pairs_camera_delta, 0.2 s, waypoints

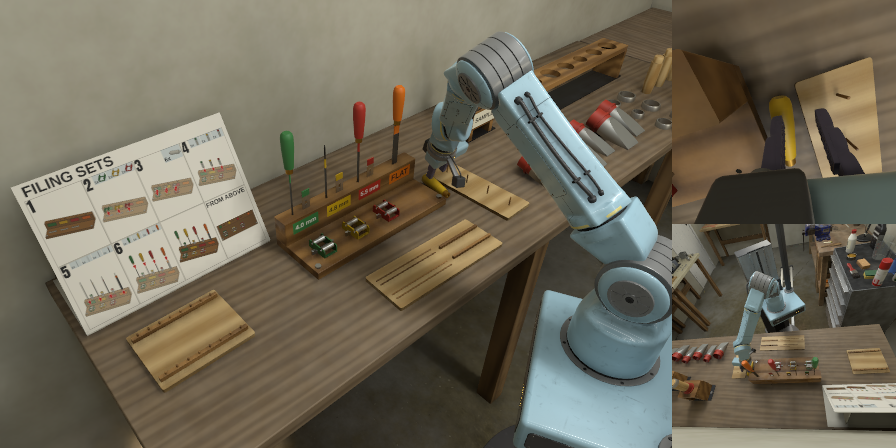R 242 -128 1380, -9 51 86, 82 -46 35, 32. Camera 819, -1 -77 -63

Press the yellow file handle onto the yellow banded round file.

position x=-2 y=+0 z=-3 rotation rx=+0.1 ry=-0.2 rz=-0.1 grip=+1
